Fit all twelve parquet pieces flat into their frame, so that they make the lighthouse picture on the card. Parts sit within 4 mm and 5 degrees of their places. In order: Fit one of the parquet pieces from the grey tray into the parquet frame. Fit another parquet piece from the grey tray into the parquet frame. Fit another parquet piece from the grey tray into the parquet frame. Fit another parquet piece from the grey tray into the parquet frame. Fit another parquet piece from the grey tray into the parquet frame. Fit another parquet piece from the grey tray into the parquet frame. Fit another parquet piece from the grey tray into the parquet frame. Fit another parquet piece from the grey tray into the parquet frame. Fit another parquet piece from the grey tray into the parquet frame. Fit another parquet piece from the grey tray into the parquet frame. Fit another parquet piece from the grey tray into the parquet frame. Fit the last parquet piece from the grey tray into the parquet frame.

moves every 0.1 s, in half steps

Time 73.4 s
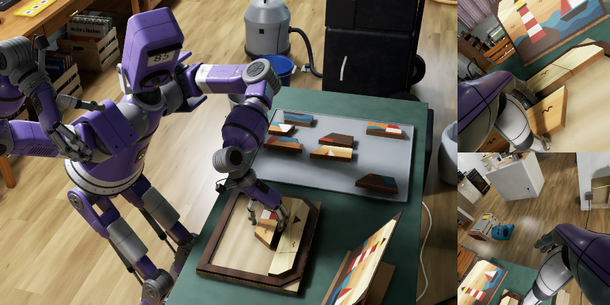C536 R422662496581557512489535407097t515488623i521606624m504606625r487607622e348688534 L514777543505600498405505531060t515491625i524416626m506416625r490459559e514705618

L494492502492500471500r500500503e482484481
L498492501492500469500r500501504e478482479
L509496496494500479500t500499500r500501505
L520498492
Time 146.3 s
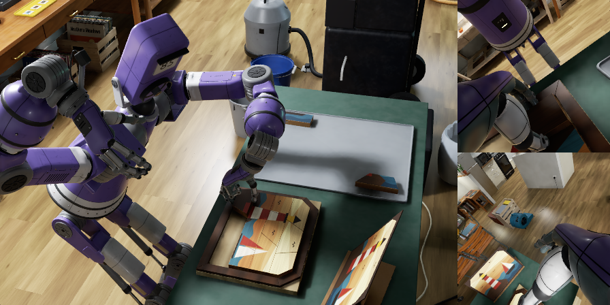C536 R449662482576557532513535407097t515488623i521606624m504606625r487607622e367688501 L497776570517598494594481470051t515489625i523423625m506422626r490457556e513718634

Lt500501500i501497500m500497500
Lt500501500i500496500m500497500
Lt500503500i500493500m500494500r500501501
Lt500501499i500492500m500493500r500502505
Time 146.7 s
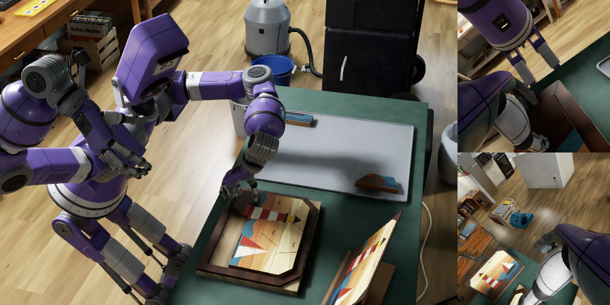C536 R449662482576557532513535407097t515488623i521606624m504606625r487607622e367688501 L497776570517598494594482470055t515491625i523421625m506420625r490457556e513718634

Li501492501r500501505
Lt500499500i501493501m501495501r500501505
Li501493500r500501505
Li501492500r500501504
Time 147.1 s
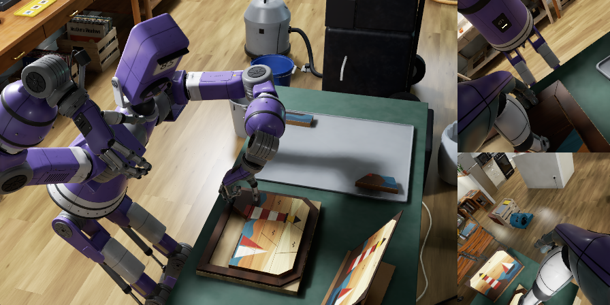C536 R449662482576557532513535407097t515488623i521606624m504606625r487607622e367688501 L497776570517598494594482470059t515491624i524418625m506416625r490459563e513717634

Lm500497500r500501503
L500504500i500494500
hold
Li500494500m500499500
hold
L498504501
L498496501m500501500
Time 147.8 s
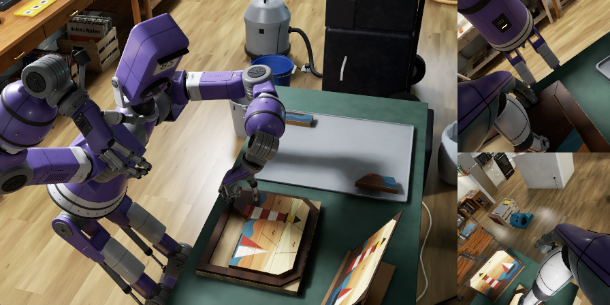C536 R449662482576557532513535407097t515488623i521606624m504606625r487607622e367688501 L497776570517598494594482470061t515490624i524415625m506414625r490460566e513717634

L496486501t500503500i500491500m500497501
L497472499499500498500i500496500m500498500
L502460499i500502500m500499500
L520458501493494494500i500504500
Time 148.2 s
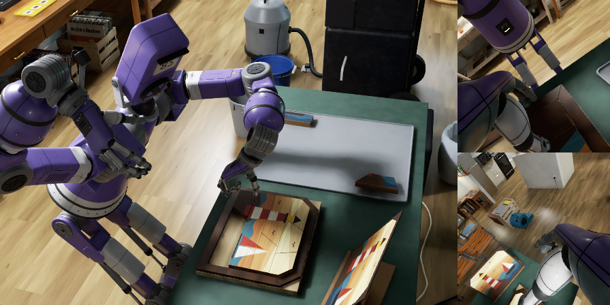C536 R449662482576557532513535407097t515488623i521606624m504606625r487607622e367688501 L497770570518598493593481470067t515493624i524410625m506412625r490460566e513715634

L540458503485486489500e500468537
L553462513478480483500i500502500
L555464525475478480500i500501500
L558468537475476480500
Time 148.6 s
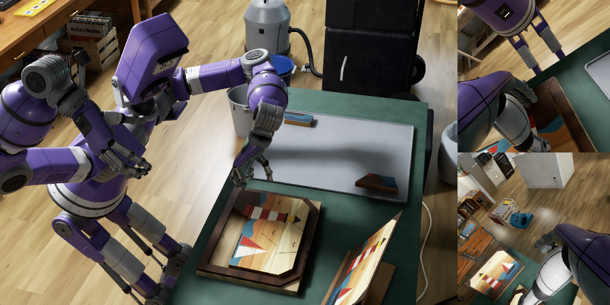C536 R449662482576557532513535407097t515488623i521606624m504606625r487607622e367688501 L509762573532593481593465488066t515493624i524413625m506412625r490460566e513710645

L557470544475478480500
L558474554477476479500
L558478563478474479500e481496598
L560480575481472480500e473496604
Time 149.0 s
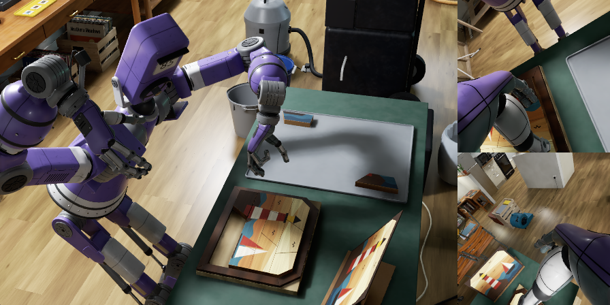C536 R449662482576557532513535407097t515488623i521606624m504606625r487607622e367688501 L522756585550583474586451512066t515493624i524413625m506412625r490460566e510709665

L559482582482472481500e468506601
L559486588485470484500e464514597
L562490594488468486500e459514590
L559492597493470488500e456514583
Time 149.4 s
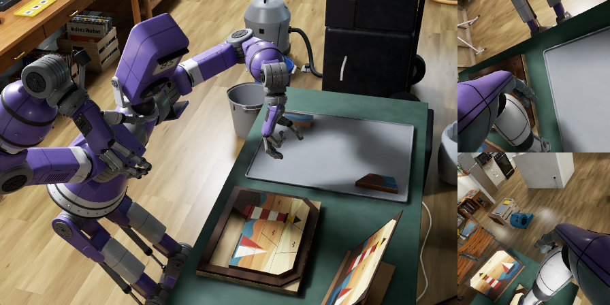C536 R449662483576557532513535407097t515488623i521606624m504606625r487607622e367688501 L535753604564574479575444535066t515493624i524413625m506412625r490460566e503711686

L554494597494472491500e459518568
L550498598497470497500e459516560
L549502599496470501500
L548502603498470505500
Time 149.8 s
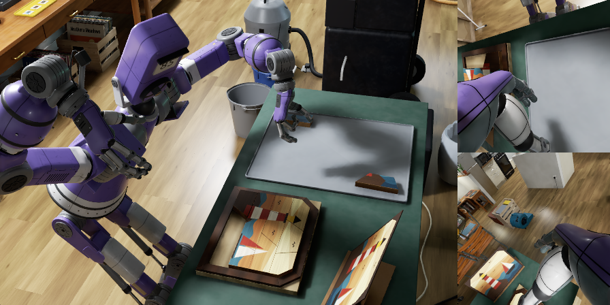C536 R449662482576557532513535407097t515488623i521606624m504606625r487607622e367688501 L546752625569572490565445552066t515493624i524413625m506412625r490460566e494714699

L546504604498470512500
L542508604498470516500
L537512604497470520500e477508522
L532514599495470524500e484504515
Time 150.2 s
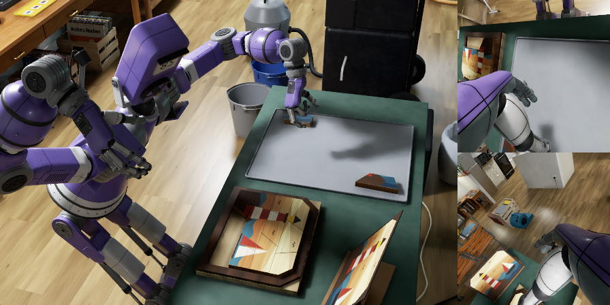C536 R449662483576557532513535407097t515488623i521606624m504606625r487607622e367688501 L554755648560580503559454567066t515493624i524413625m506412625r490460566e488717706

L527514593493470526500e492504507
L521518589494472528500
L515522580492474529500
L510524572490476530500
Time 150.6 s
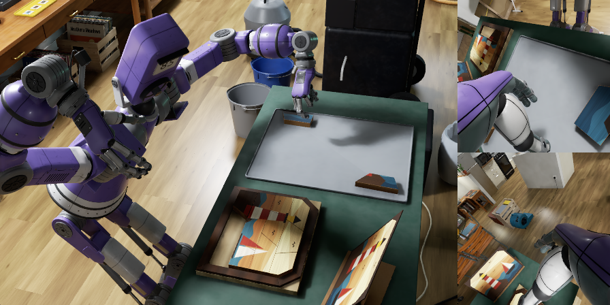C536 R449662482576557532513535407097t515488623i521606624m504606625r487607622e367688501 L557759666540591507552471580066t515493624i524413625m506412625r490460566e487719707

L504524569490476530500
L499526561491478532500
L491528553491480532500
L484534545489480530500
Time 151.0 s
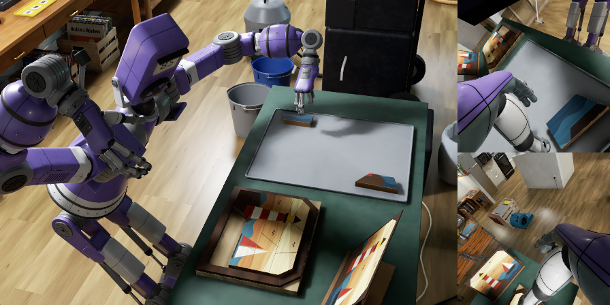C536 R449662482576557532513535407097t515488623i521606624m504606625r487607622e367688501 L555765678518598504544488589066t515493624i524413625m506412625r490460566e490721705

L478538541489480530500
L474536532491482525500
L474530521495486519500
L483518511498492512500
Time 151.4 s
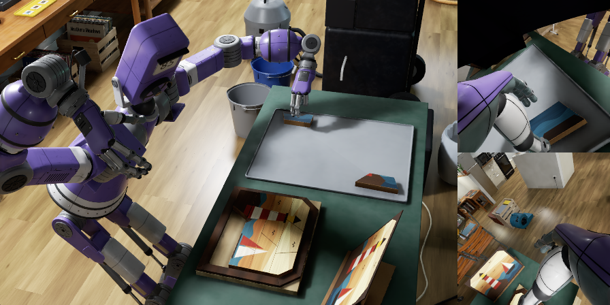C536 R449662483576557532513535407097t515488623i521606624m504606625r487607622e367688501 L549772684501600499534501594066t515493624i524413625m506412625r490460566e489724705

hold
L499500498
hold
hold
